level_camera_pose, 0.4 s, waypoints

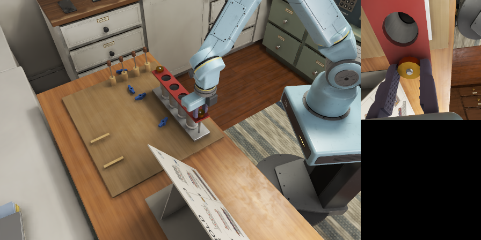R 64 707 641, -1 100 0, 81 0 59, 28. Camera 1703, -1 76 65, 100 2 0
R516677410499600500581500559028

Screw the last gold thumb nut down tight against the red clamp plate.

R516677410499600500584501555018
